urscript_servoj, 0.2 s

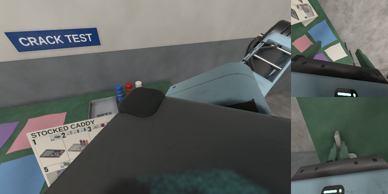R joints 57 124 -127 117 -107 16 -146, -54 -576 46, 0 -1 -100, 59 80 0, 10. L joints 114 35 -76 69 94 -116 37, 525 273 463, 0 0 -100, 0 100 0, 110. Torso joints 512. Base. Head -63 41. Camera 57 -75 645, 34 -67 -66, -89 -45 0
servoj([1.0016, 2.1686, -2.2234, 2.0454, -1.8727, 0.2744, -2.5559]) # right
rq_move(231) # right
servoj([1.9887, 0.6031, -1.3277, 1.2103, 1.6470, -2.0178, 0.6511]) # left
rq_move(0) # left
set_torso([0.512])
set_base([0.000, 0.000, 0.0000])
set_head([-1.0986, 0.7222])

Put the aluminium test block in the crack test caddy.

servoj([0.9090, 2.2186, -2.1318, 2.0968, -1.7786, 0.2770, -2.6311]) # right
rq_move(255) # right
servoj([1.9875, 0.6037, -1.3280, 1.2096, 1.6468, -2.0172, 0.6498]) # left
set_base([0.000, 0.000, 0.0002])
set_head([-1.0966, 0.7231])
